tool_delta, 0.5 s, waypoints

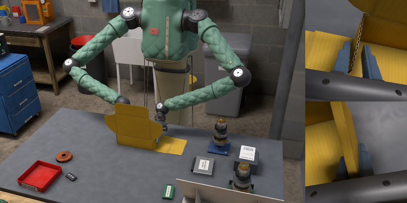R -244 1190 1600, -10 95 -30, -95 0 32, 9. L -34 1166 1508, -25 65 -72, -95 0 33, 20. Base. Camera 2032, -2 51 86, 100 4 0

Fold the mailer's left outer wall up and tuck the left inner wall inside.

R498497503500501500491 L507479427499492500500
